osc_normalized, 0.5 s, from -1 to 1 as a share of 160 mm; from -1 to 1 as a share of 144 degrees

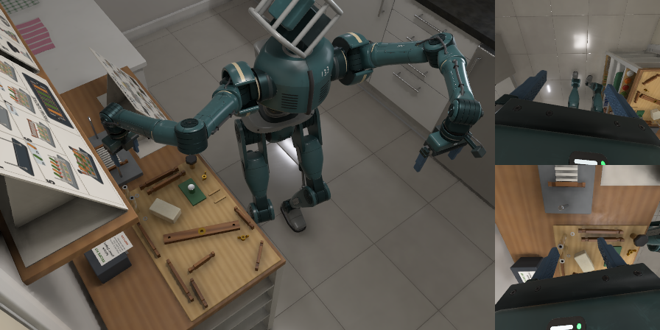R 37 -629 201, 0 -1 -100, -45 89 -1, 73. L 540 209 391, 0 0 -100, 0 -100 0, 110. Base. Camera 1032 -583 1403, -54 22 -81, 37 93 1

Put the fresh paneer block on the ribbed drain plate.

[0.671, 0.242, -0.273, 0.001, 0.000, 0.063, -0.33, 0.000, 0.000, 0.000, 0.000, 0.000, 0.000, -1.00, 0.000, 0.000, 0.000]
